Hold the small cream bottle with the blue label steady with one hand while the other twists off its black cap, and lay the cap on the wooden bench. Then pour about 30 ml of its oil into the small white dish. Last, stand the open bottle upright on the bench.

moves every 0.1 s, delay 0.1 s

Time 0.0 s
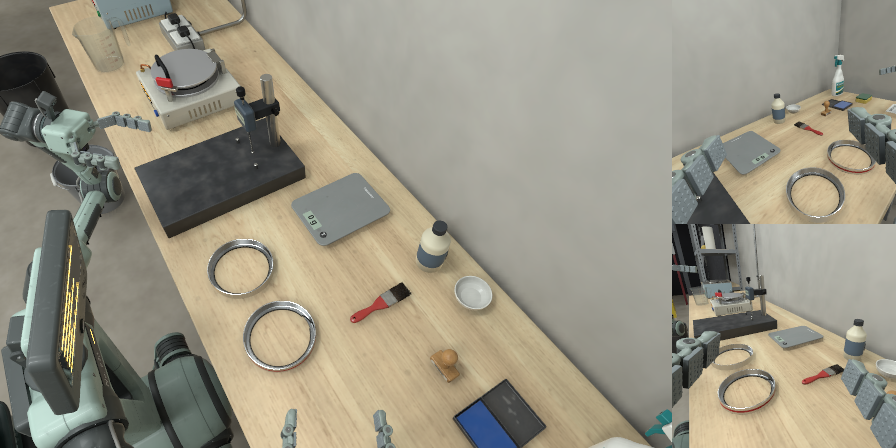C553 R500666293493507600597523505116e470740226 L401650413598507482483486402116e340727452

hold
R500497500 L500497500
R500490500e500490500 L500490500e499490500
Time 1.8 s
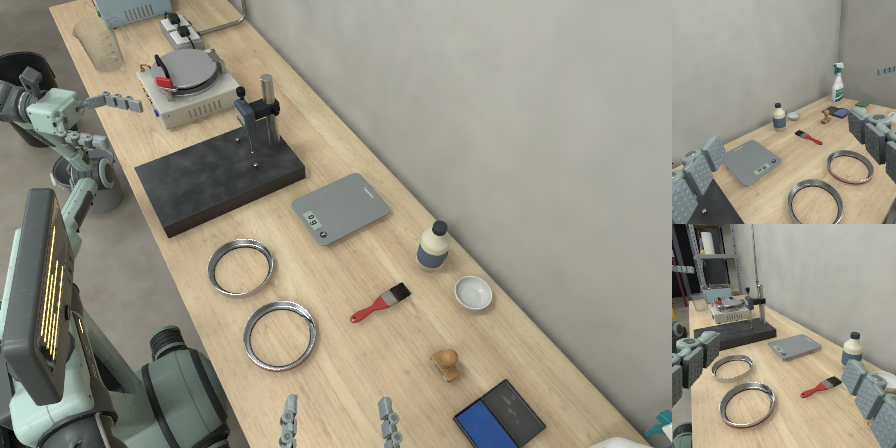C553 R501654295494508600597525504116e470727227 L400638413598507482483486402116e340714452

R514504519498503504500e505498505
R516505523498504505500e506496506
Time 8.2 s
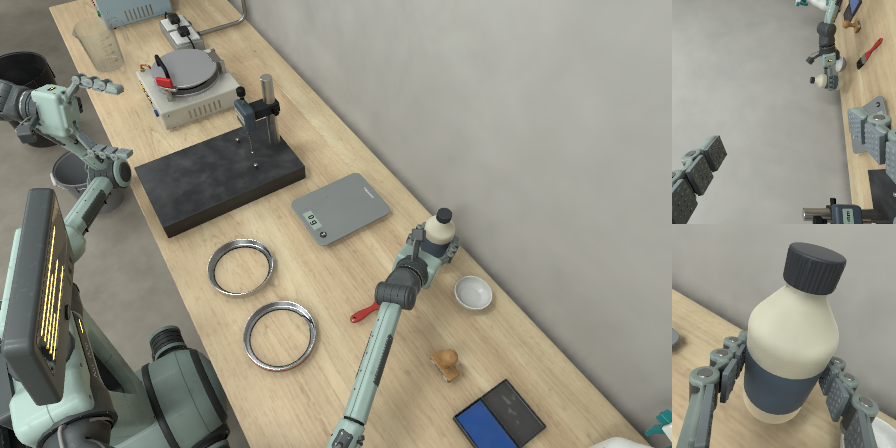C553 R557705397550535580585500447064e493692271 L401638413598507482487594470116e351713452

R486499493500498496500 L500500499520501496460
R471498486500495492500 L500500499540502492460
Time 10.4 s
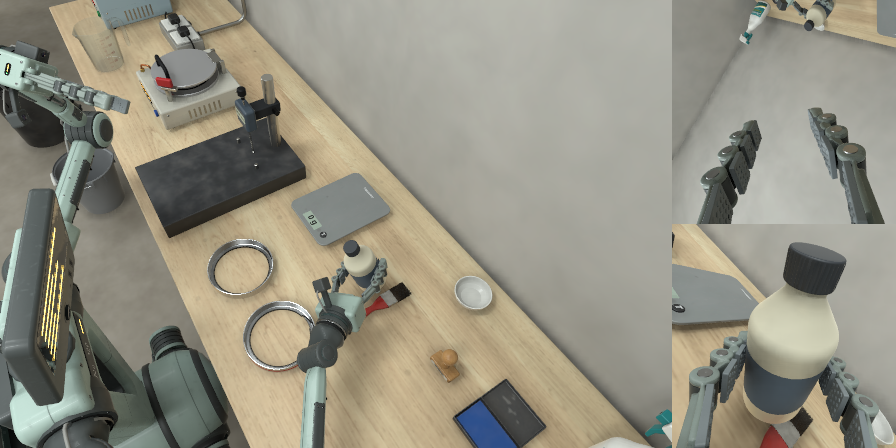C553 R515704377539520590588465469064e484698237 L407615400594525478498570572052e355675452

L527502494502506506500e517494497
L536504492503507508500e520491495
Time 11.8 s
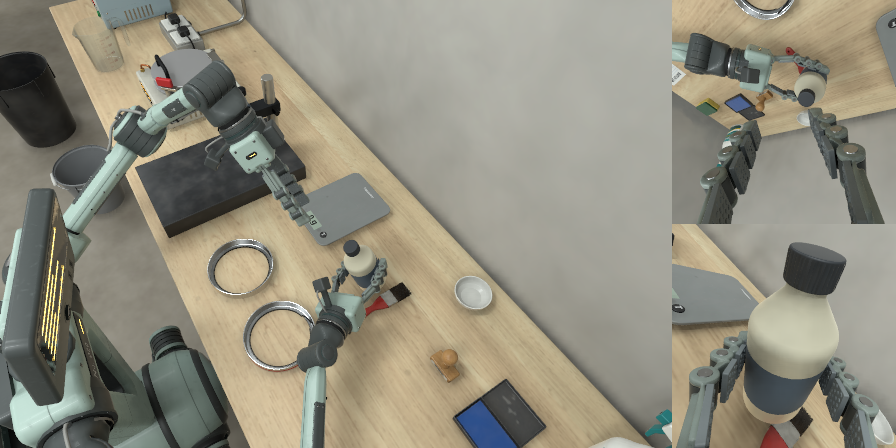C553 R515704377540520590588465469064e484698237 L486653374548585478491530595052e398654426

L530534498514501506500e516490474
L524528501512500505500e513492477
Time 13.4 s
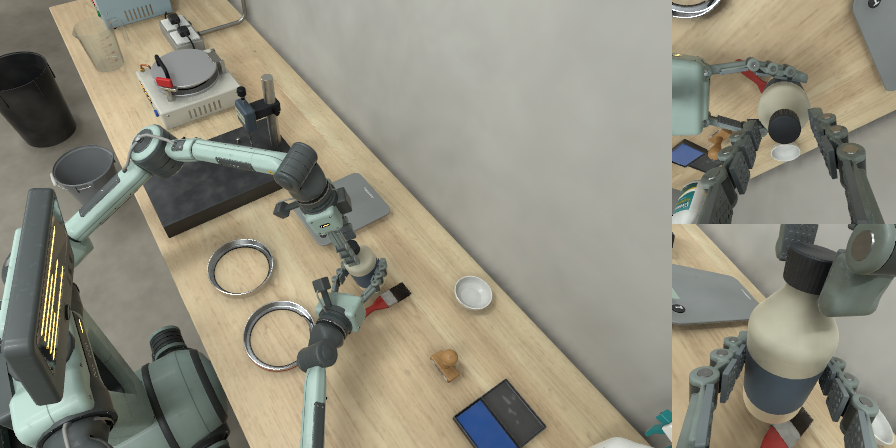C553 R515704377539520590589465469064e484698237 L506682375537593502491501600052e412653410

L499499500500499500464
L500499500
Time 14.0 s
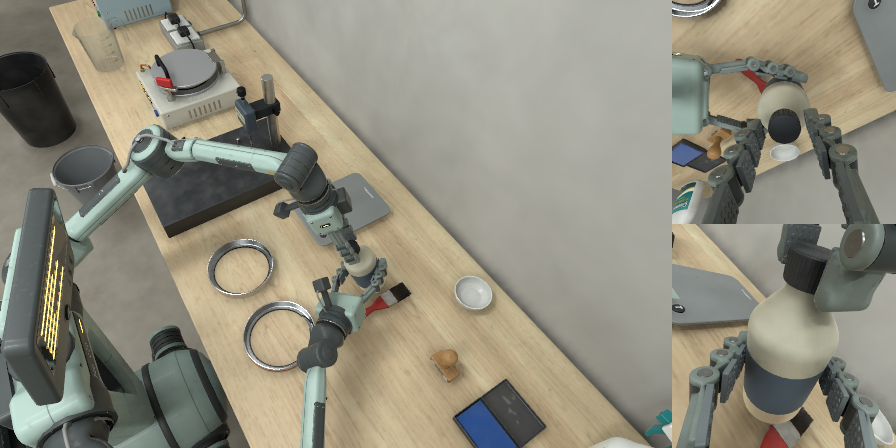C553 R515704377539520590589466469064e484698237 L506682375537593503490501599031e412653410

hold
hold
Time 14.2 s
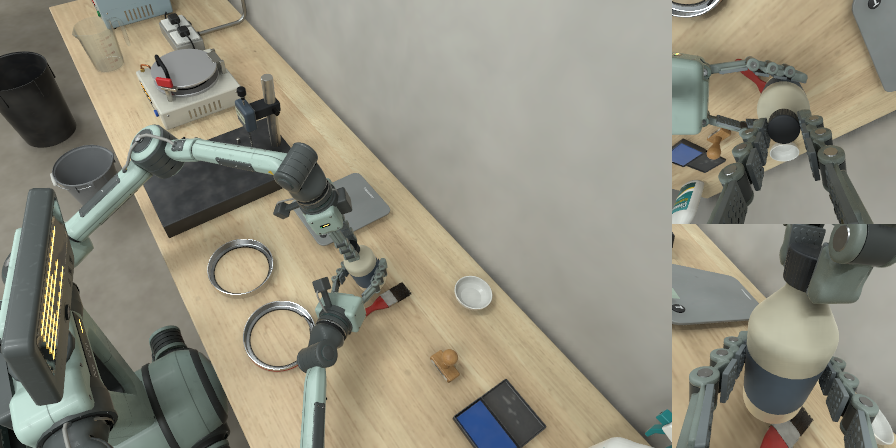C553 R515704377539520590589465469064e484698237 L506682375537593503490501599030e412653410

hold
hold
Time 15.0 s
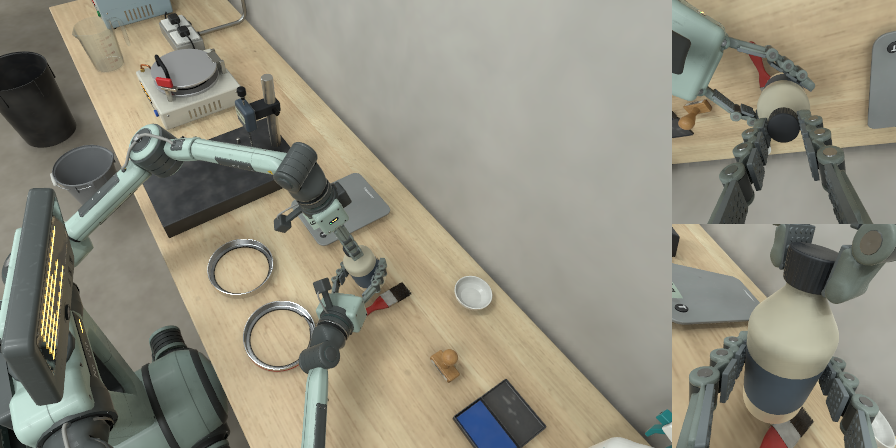C553 R515704377538520590589465470064e484697237 L506682375537593503447519583030e412652410

L499500499480453499500e496494499
L499500499481453499500
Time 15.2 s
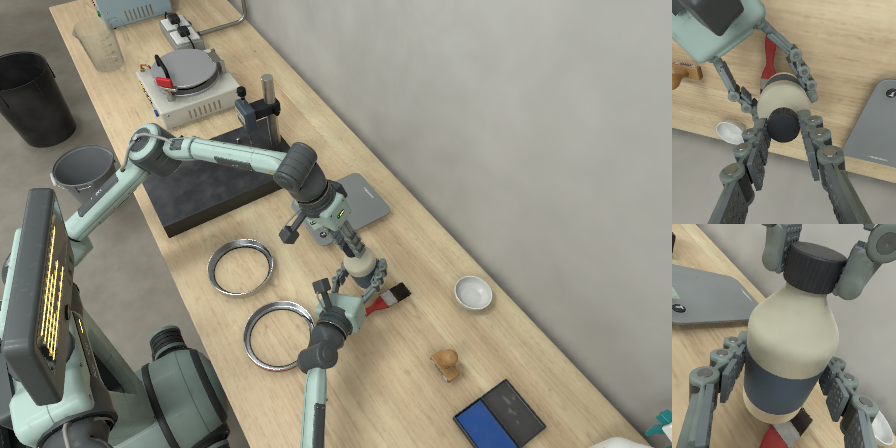C553 R515704377539519590588465469064e484698237 L506682375537593503421530554030e411652410

L500500499481454499500
L500500499481454499500
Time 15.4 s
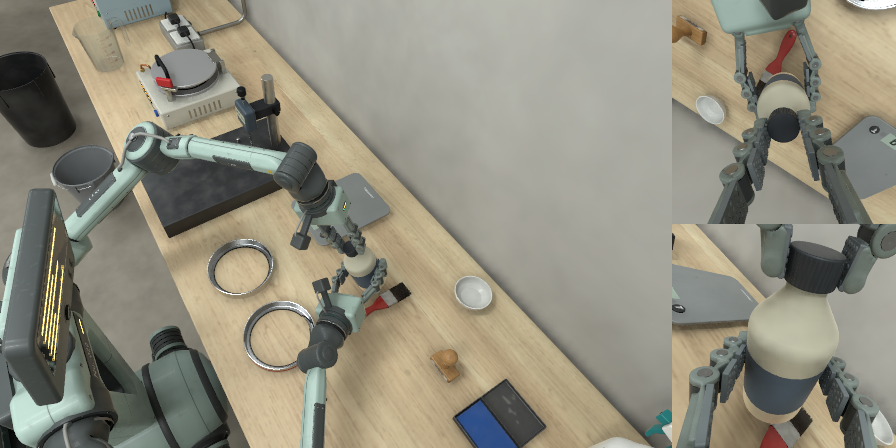C553 R515704377539519590588465469064e484698237 L506682375537593503407537508030e410650409

L500500499481454498500
L500500499481454498500
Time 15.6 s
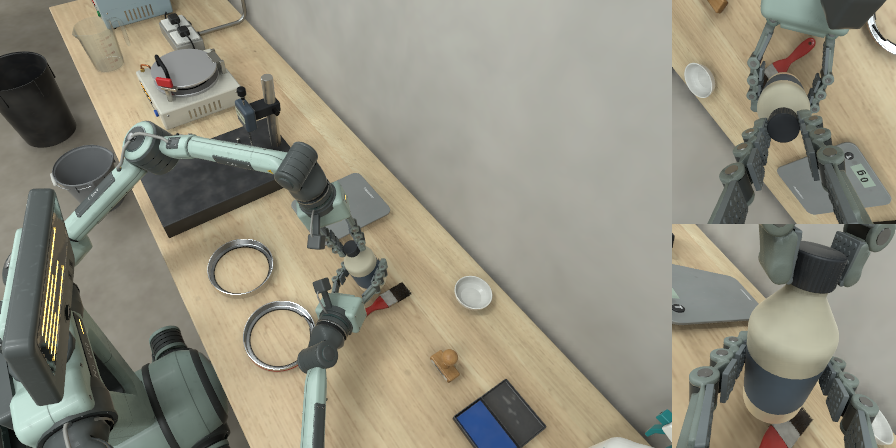C553 R516704377539519590588465469064e484698237 L506682375537593503412536470030e410649409

L500500499481454498500
L501500499481454498500
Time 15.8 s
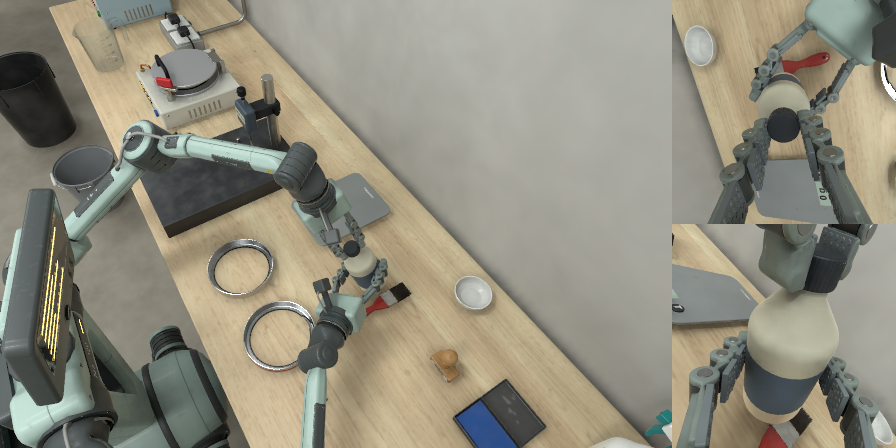C553 R516704377539519590588465469064e484698237 L506682375537593503424532444030e410649409

L501499499481453498500
L501499499481453498500
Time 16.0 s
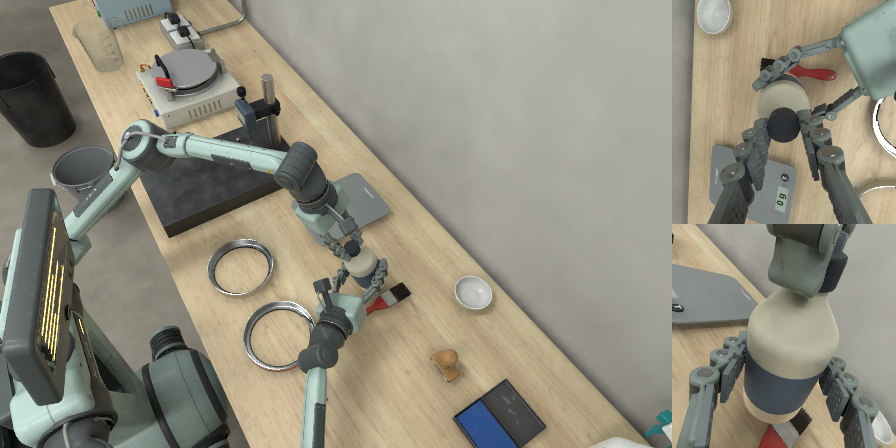C553 R516704377539519590588466469064e484698237 L506682375536593503457519412030e409647408

L501499500481454498500e495492499
L501500500482454498500
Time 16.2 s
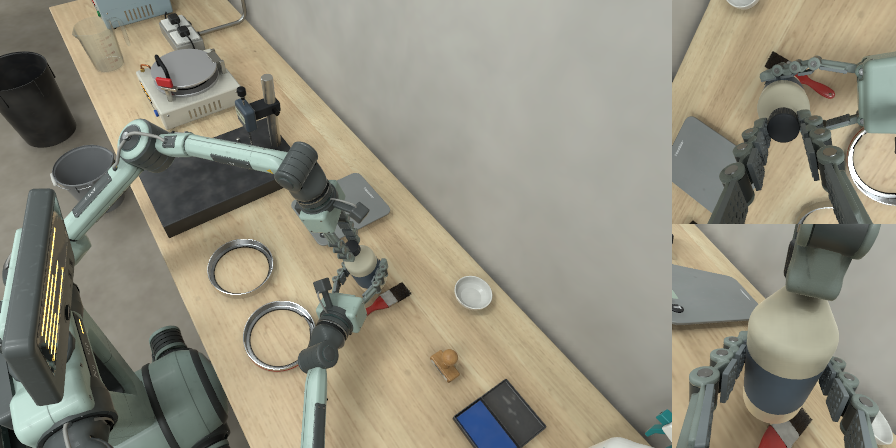C553 R516704377539519590588466469064e484698237 L506682375536593502483509402030e409647408

L500499500482453498500
L501500500482453497500
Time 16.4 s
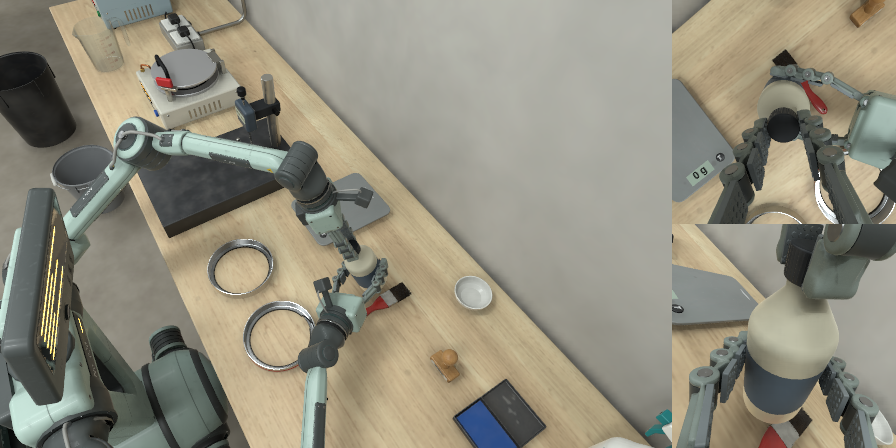C553 R516704377539519590589466469064e484698237 L506682375536593502527492404030e408644407

L501499501482453498500
L501499501482453498500
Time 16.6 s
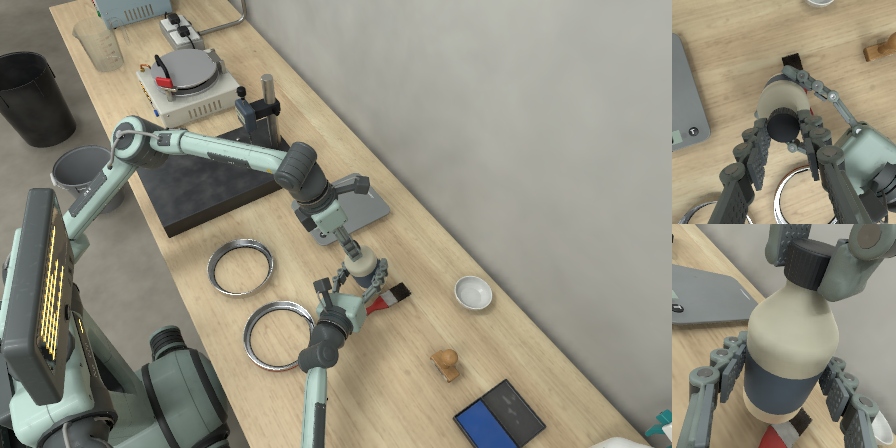C553 R516704377539519590588465469064e484698237 L506682375537593502551482416030e408644407

L501500501482453498500
L500500501482453498500
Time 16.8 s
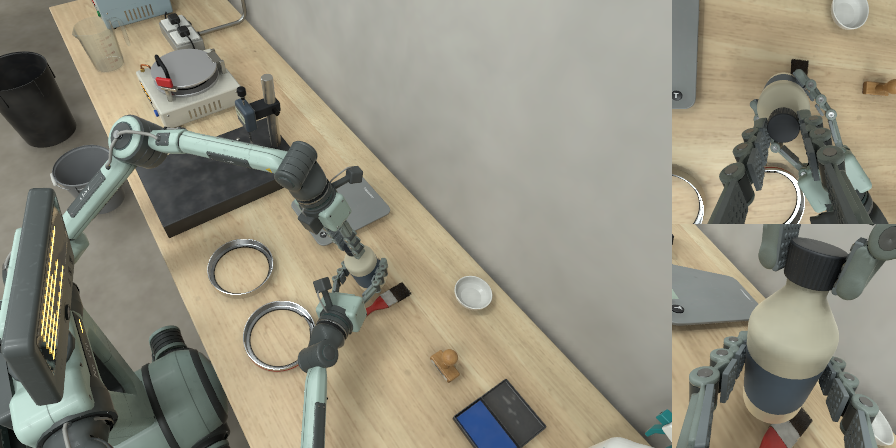C553 R516704377539520590589466469064e484698237 L506681375537593502577471443030e407643406

L500500501482453498500
L500499501482453498500e495491494
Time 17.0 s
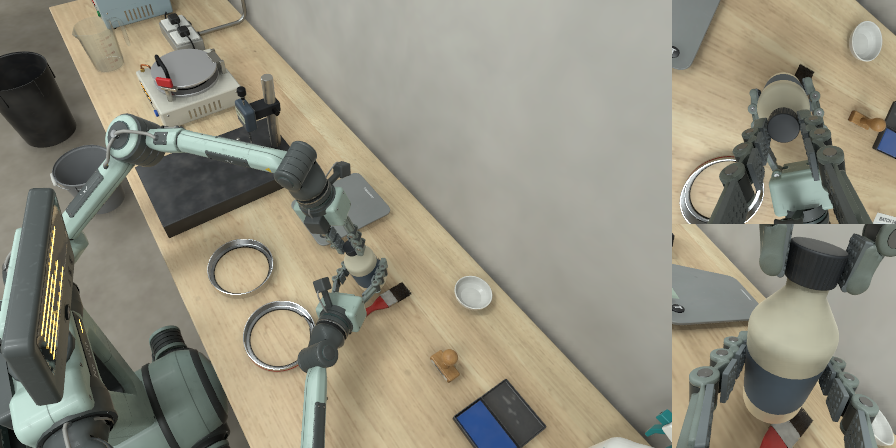C553 R515704377539520590588465469064e484698237 L506681375537593501592463488030e406641406

L501500501483454499500
L500500501485458499500
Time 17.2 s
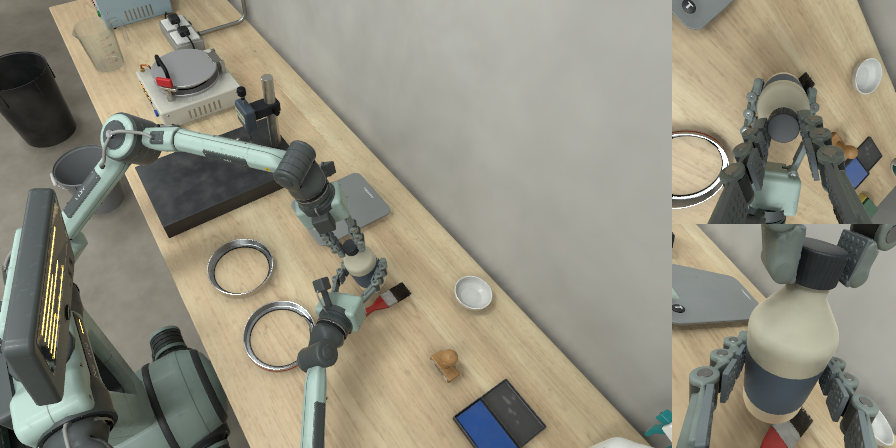C553 R515704377539520590589465469064e484698238 L506681375537593502589464526030e405639404

L500499500487465499500
L498496500492480500500
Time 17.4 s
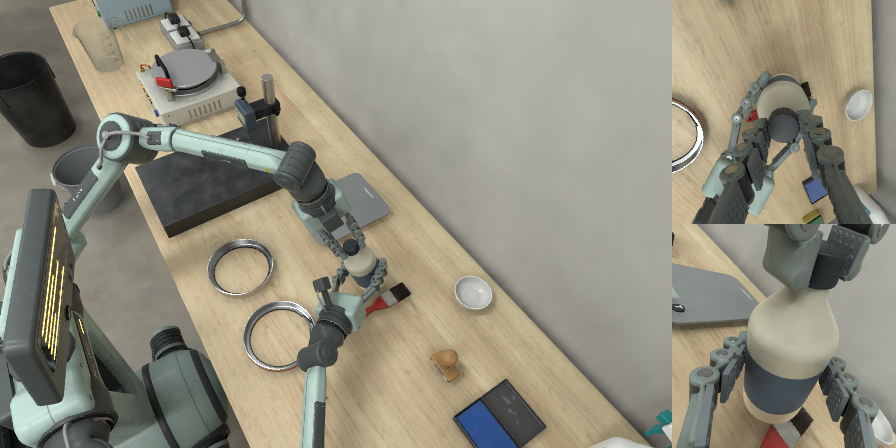C553 R515704377539520590588465469064e484698238 L506681375538593503578467553030e404638403

L497494500497494500500
L498496500
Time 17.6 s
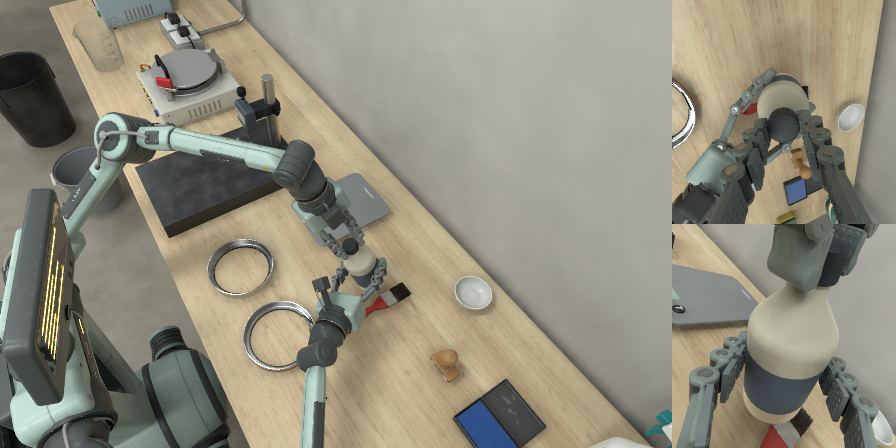C553 R515704377539520590588465469064e484698237 L506680375537593502575468558030e404637403

L499498500
hold
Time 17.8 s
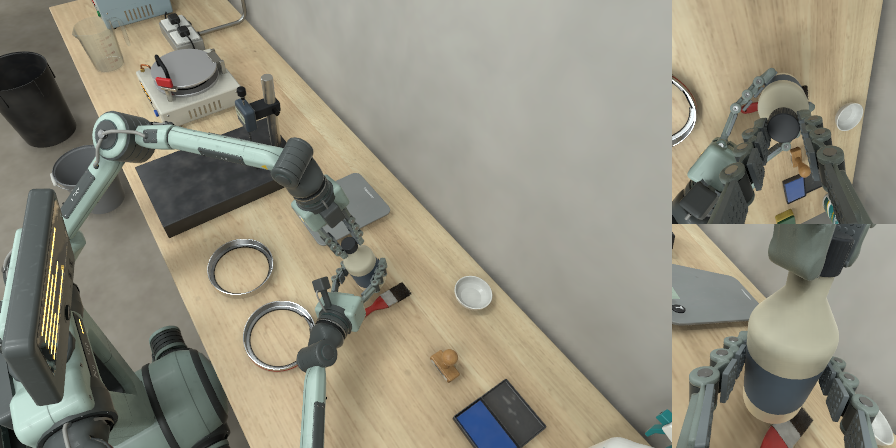C553 R515704377539520590588465469064e484698237 L505679375538593502575468558030e404637403

hold
L494488503501501501500
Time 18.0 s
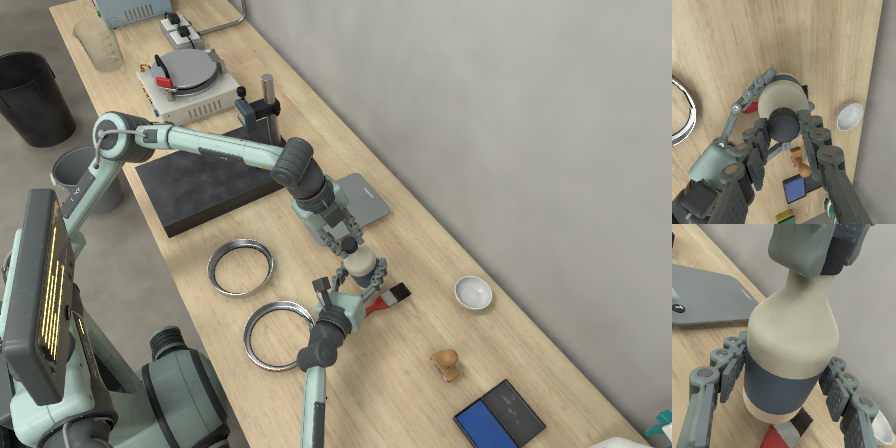C553 R515704377539520590588465469064e484698237 L505679375537593502575468558030e404637403

L490480508501502503500
L495498519501505506500
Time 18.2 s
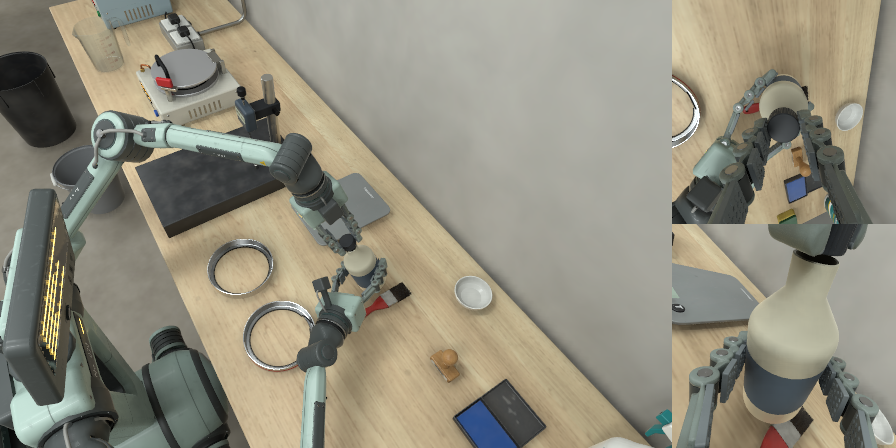C553 R515704377540520590588465469064e484698238 L504676376536593503576469557030e403637402

L503525528502507510500
L508540532502507511500
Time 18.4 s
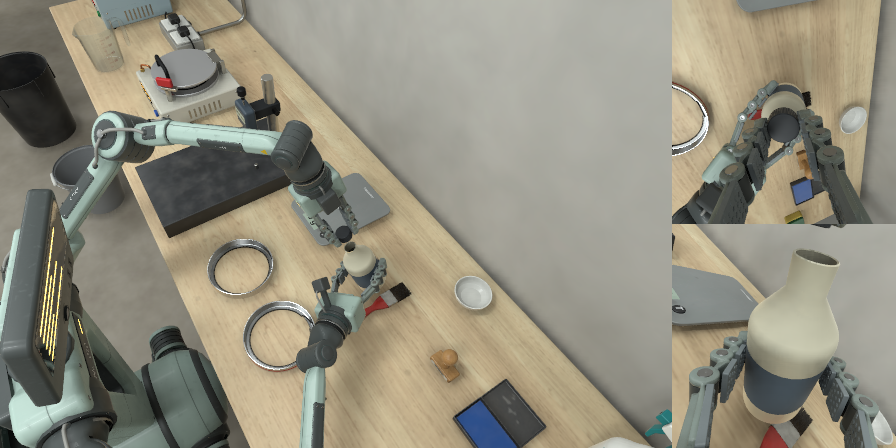C553 R515704377539520590588465469064e484698237 L503680383529596502582475552030e406640404

L508542530502508511500
L505543525502508510500
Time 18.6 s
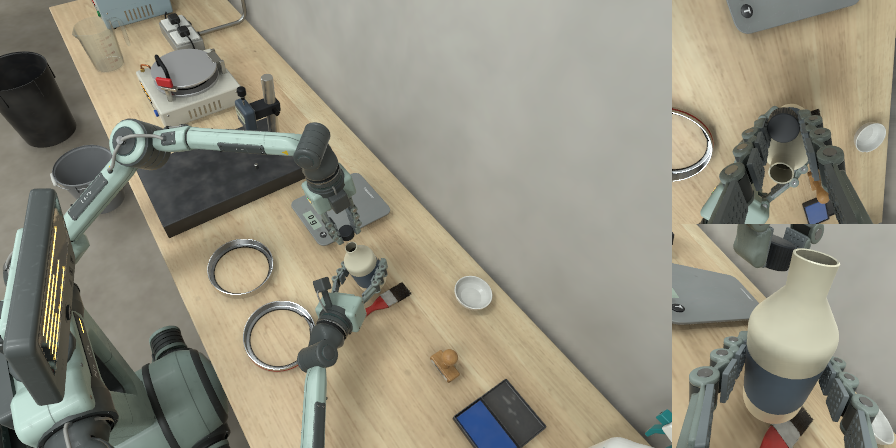C553 R515704377539520590589466469064e484698237 L505689389520598501587482547030e411646404

L504546519501508510500
L503549513501508510500
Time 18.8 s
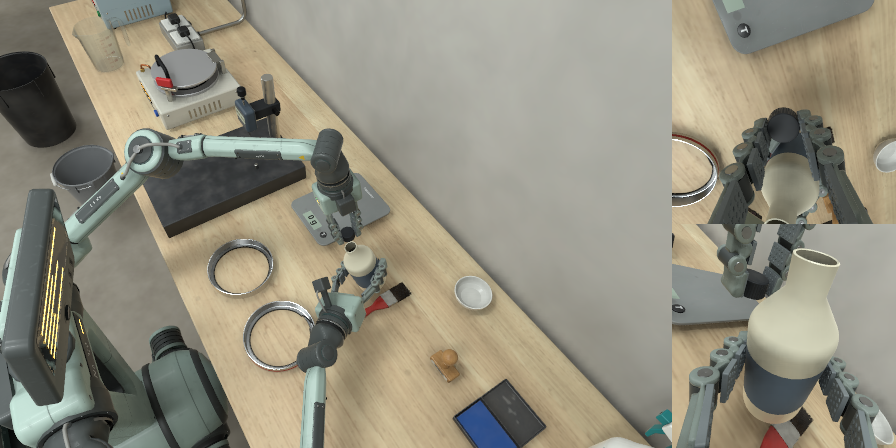C553 R515704377539520590588465469064e484698237 L506697393515599501590487542030e413649405

L501549508501507510500
L500545504501506507500
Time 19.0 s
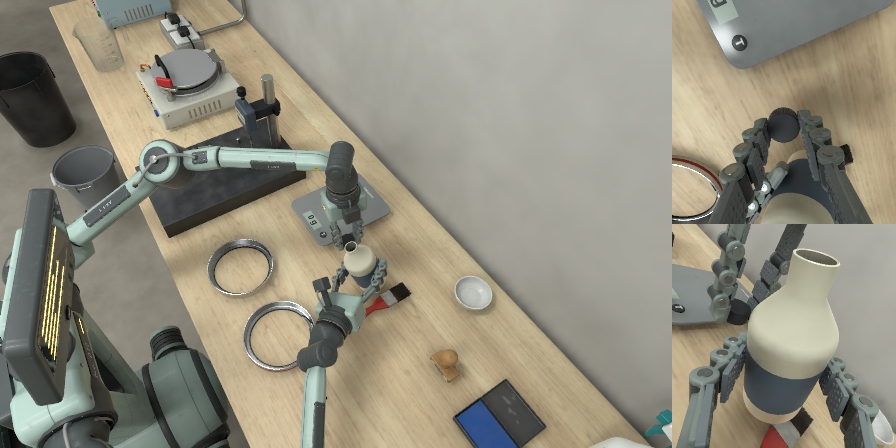C553 R515704377539520590589465469064e484698237 L506711396504600500593496536030e419659404

L500539502500504505500
L500530500
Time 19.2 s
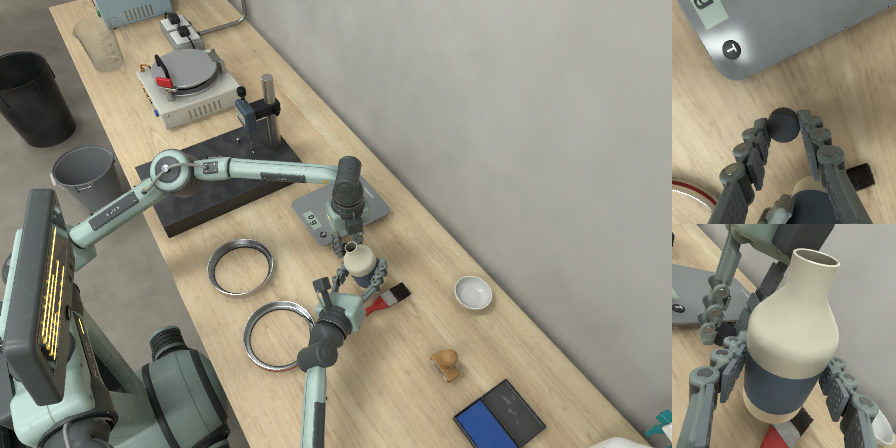C553 R515704377539520590589465469064e484698237 L506720396500600500595500532030e421664404

L500520500500501500522
L499509501
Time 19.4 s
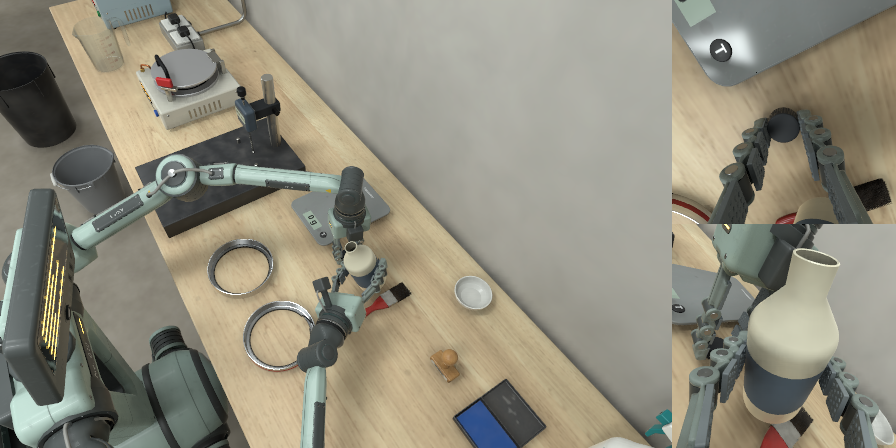C553 R515704377539520590589466469064e484698237 L506724396500600500595500532030e422665404

L499502500
hold
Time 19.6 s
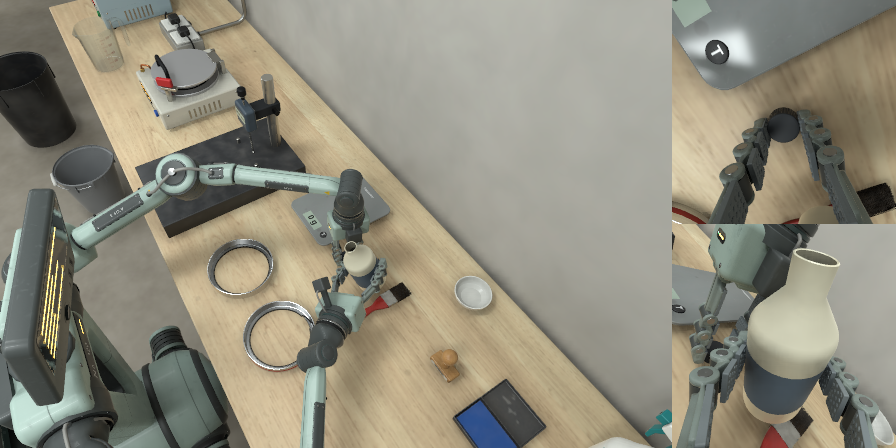C553 R515704377539520590588465469064e484698237 L506725396500600500595500531031e421666405

hold
hold
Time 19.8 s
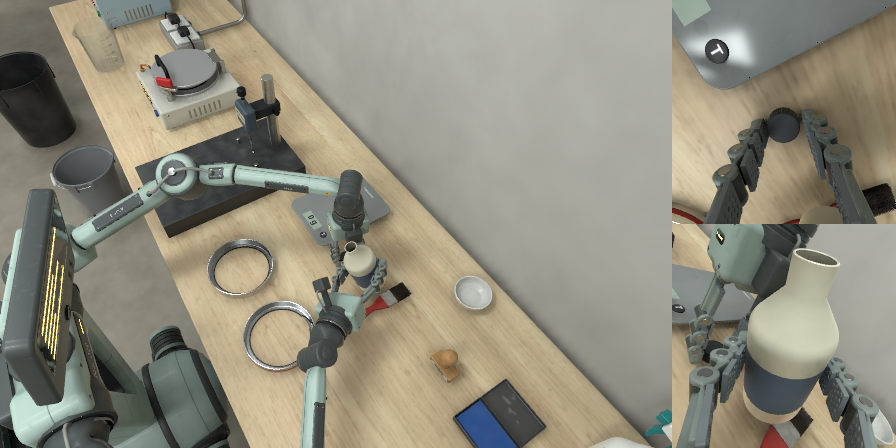C553 R515704377539520590589465469064e484698237 L506725396500600500595500531044e421666405

hold
hold
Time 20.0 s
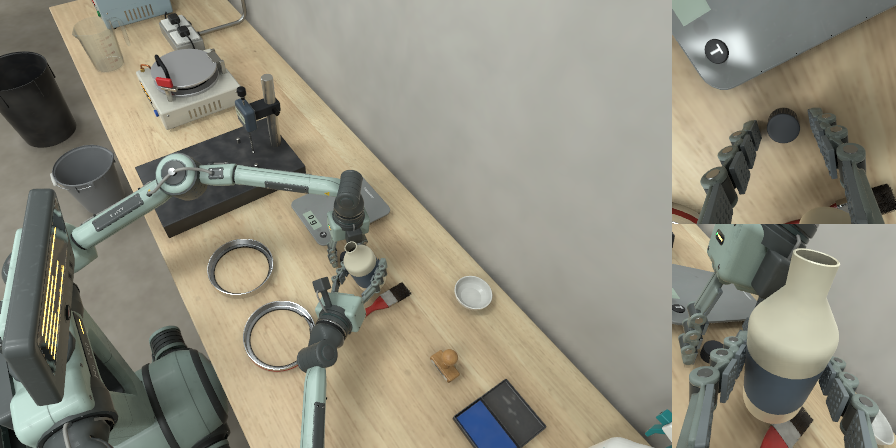C553 R515704377539520590589465469064e484698237 L506725396500600500595500531052e421666405

hold
hold
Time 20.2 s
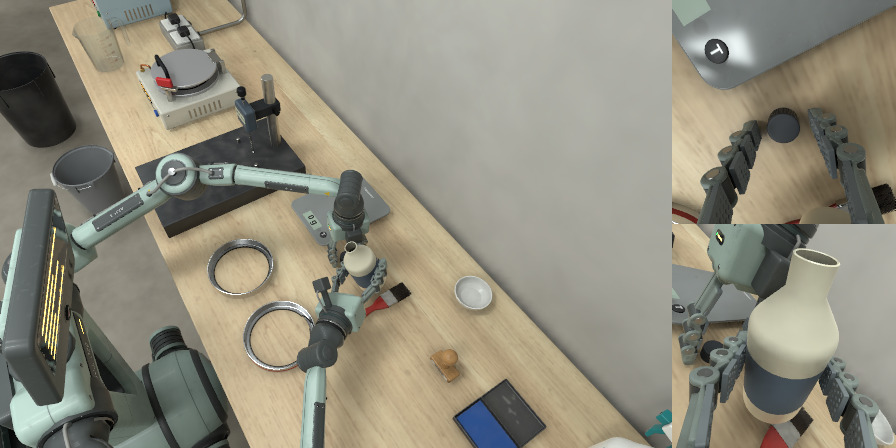C553 R515704377539520590589465469064e484698237 L506725396500600500595500531052e421666405

R513492496497504500500 L501484500501500499500
R527485491495508500500 L504469500501501497540
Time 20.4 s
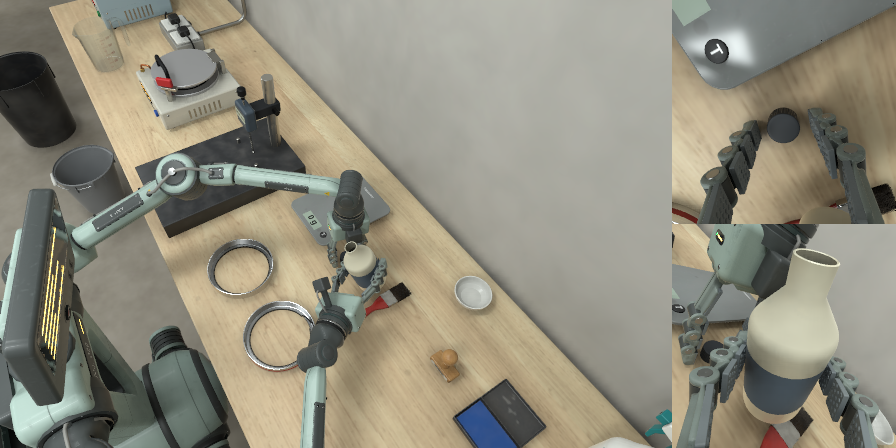C553 R516704377540521589588465468064e484698237 L506725396500600500595500532052e421666405

R536480487493510499500 L511465497502503492540
R543480485491512499500e503478507 L520471494504505487540e494481495
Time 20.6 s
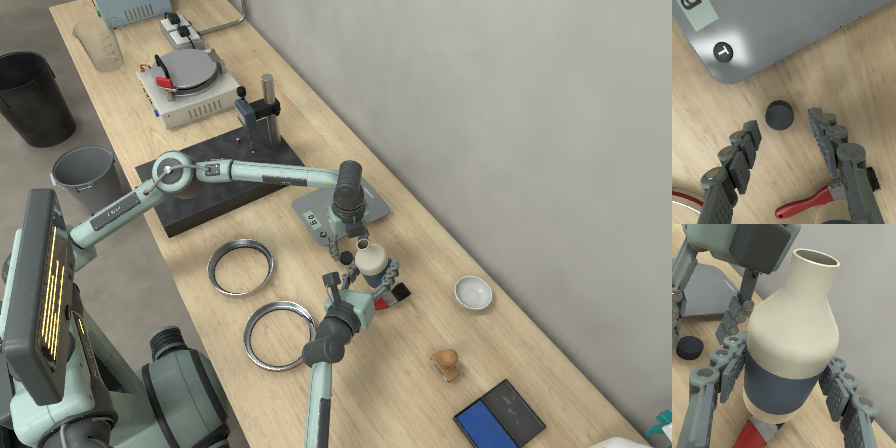C553 R523700374546525585586464464064e484695238 L508717396504600501595496530052e421663404

R547484484491513500500e504478512 L528480492505506485540
R548488483491514499500 L534487490505507485540
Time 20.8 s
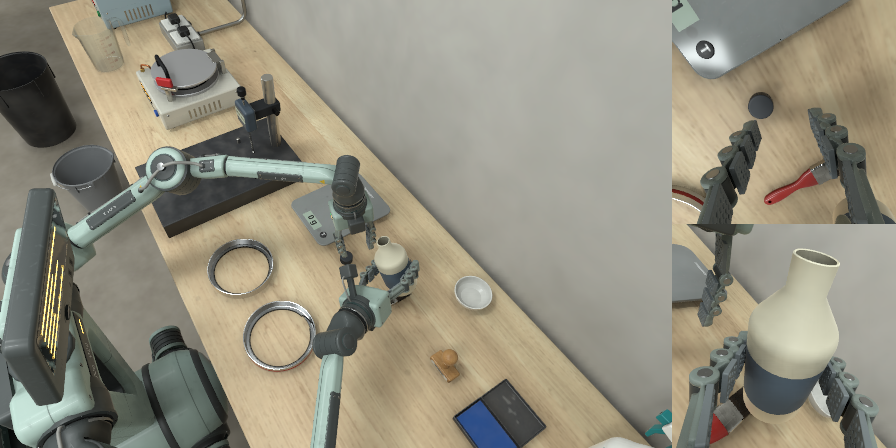C553 R536695370556532576581460457064e485688241 L515710394518598505595481524058e420658402

R550496483490515499500 L537492490505507484540
R551501482490515499500 L538494490505506484540
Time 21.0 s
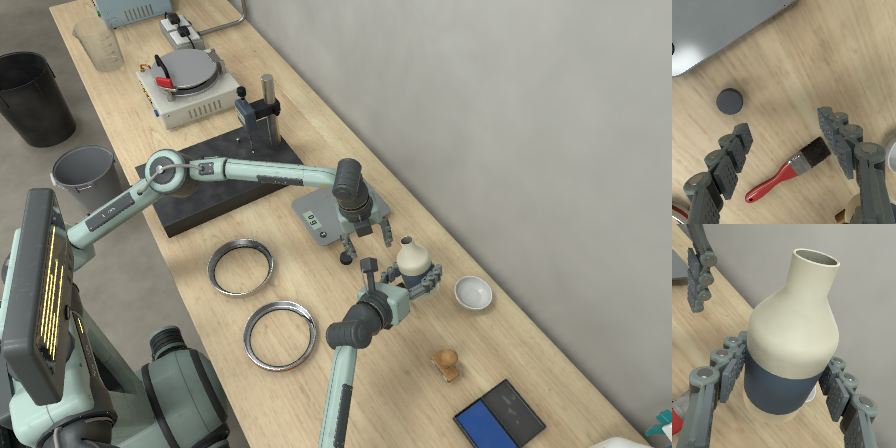C553 R545693367562535570577457453064e486687242 L521708393526596507594473520076e420658400

R550506482490515499500 L537495491505506484533
R549510482490515499500 L538495490505506483500
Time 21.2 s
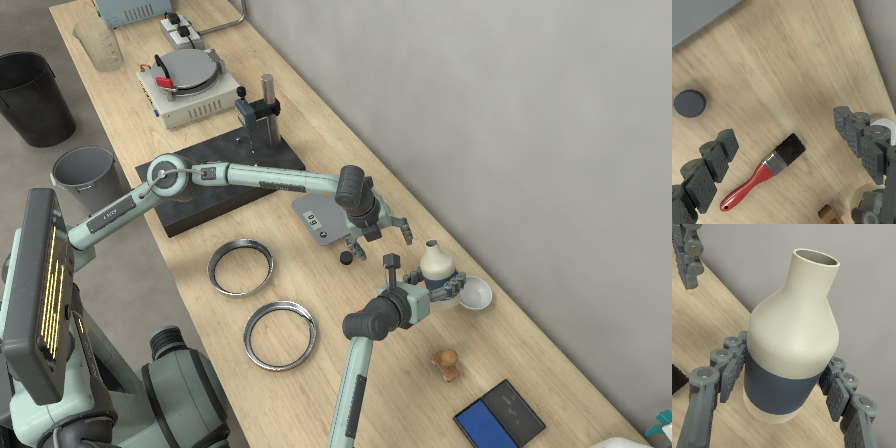C553 R559695363571542556570451447064e488685249 L531707390541591510590458512110e422659397

R547512483489514498500e506494523 L537495490505506484500
R544513483488513497500e506494525 L536495490505506484500
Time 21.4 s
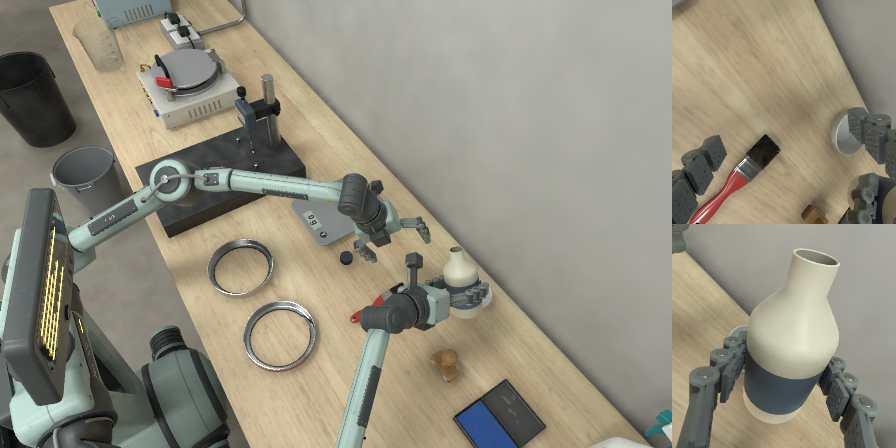C553 R567697360576544548565448445064e489684252 L538706388549586511586450508116e423660396

R538514484487511496500e505496524 L532496491504506486500
R531516486485509496500 L525497493503505489500
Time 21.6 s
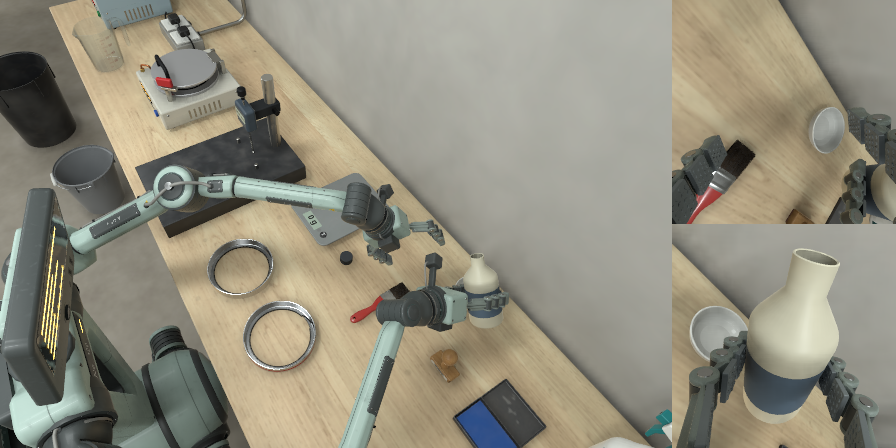C553 R577700356581547536559441445064e490683257 L545704386559580512580440502116e425661393

R521516488484507495500 L514498497502502493500
R513515490484504495500
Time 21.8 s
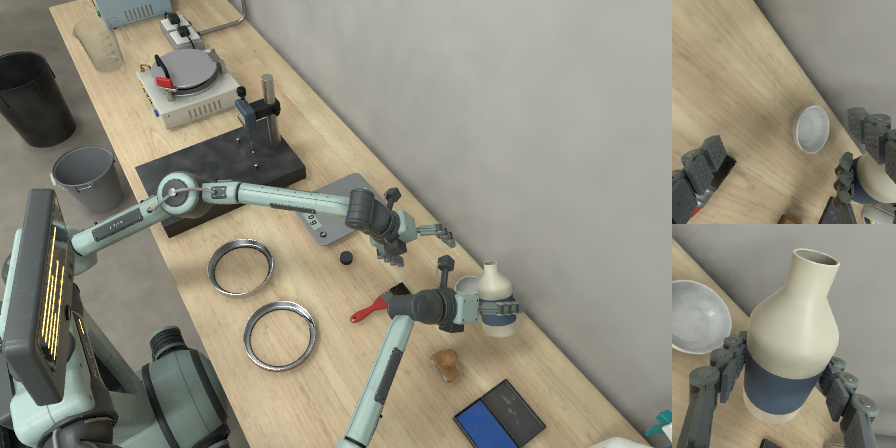C553 R584704353585548523552431450064e491682264 L550704385565575512576434498116e426664391

R506513492486502495500 L500500500
R503511494489500496500
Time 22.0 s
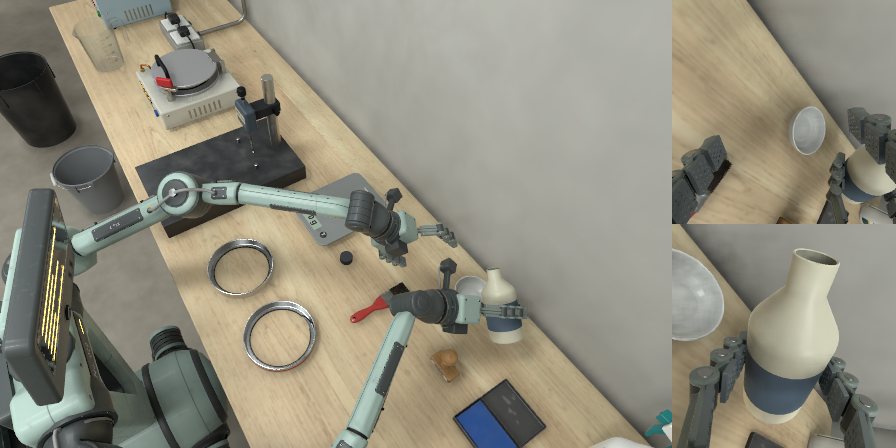C553 R585706351587547517549425456064e491682266 L550704385566574512575434498116e426664391

R501506498494500498500
R500501500498500500500
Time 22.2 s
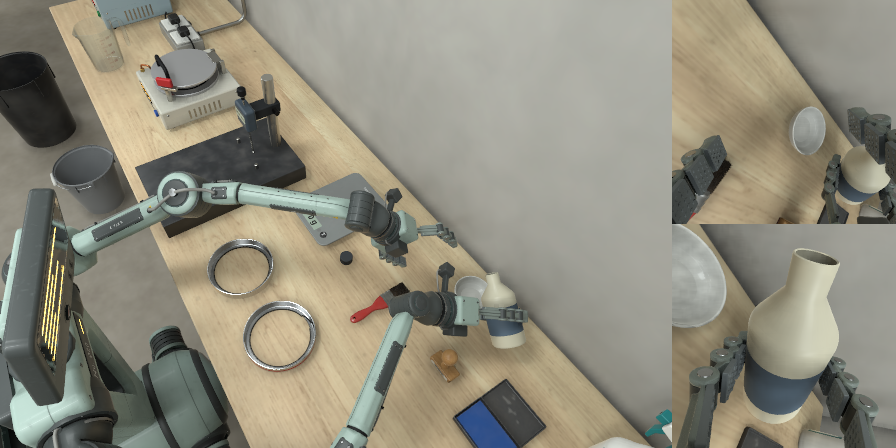C553 R586709350588546514547421461064e491682266 L551704385566574512575434498116e426664392

L500499500
hold
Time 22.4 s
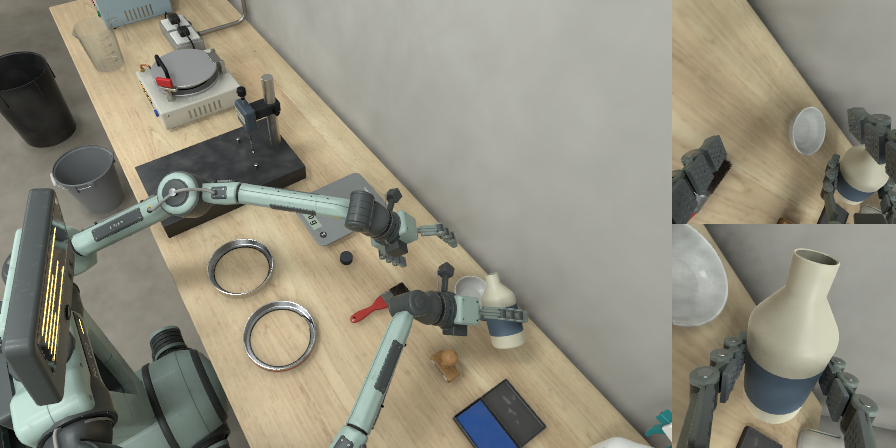C553 R586709350588546514548421462064e491682267 L551704385566574512575434498116e426664392

R499500500499500499500 L500500499
R499502499494500498500
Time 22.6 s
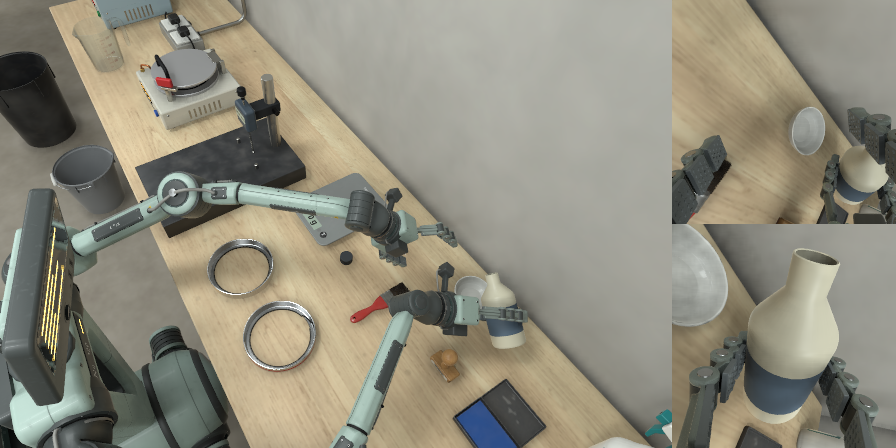C553 R586709350588546514547421462064e491682267 L551704385566574512575434498116e426664391

R499504497489500497500
R499504497486500496500
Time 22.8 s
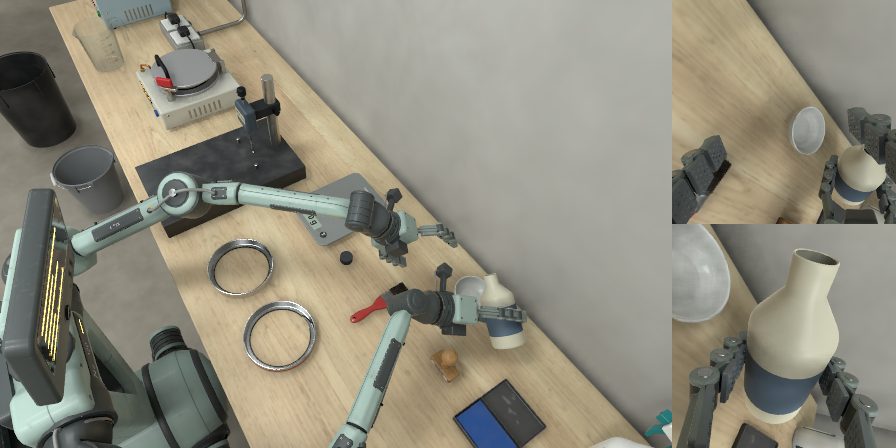C553 R586710349589545510545416469064e492682268 L551704385566574512575434498116e426664391

R500504498485500496500
R500505498486500496500
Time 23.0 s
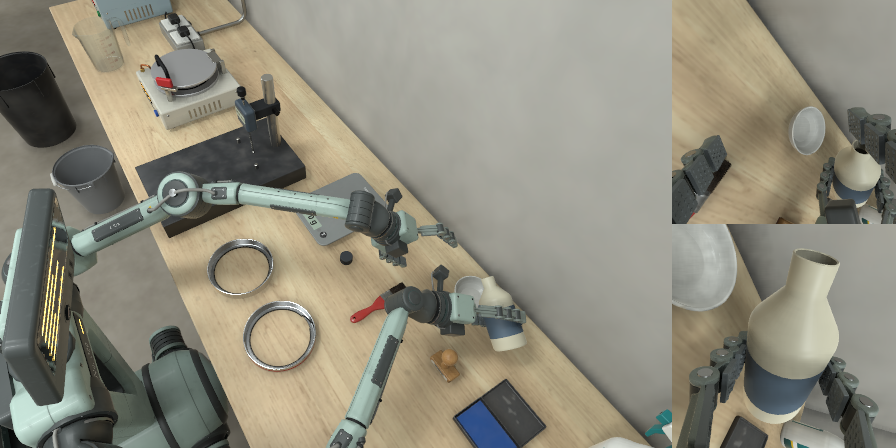C553 R586711349590542505542412479064e492682270 L551704385566574512575434498116e426664391

R500505498486500496500
R500505499487500496500
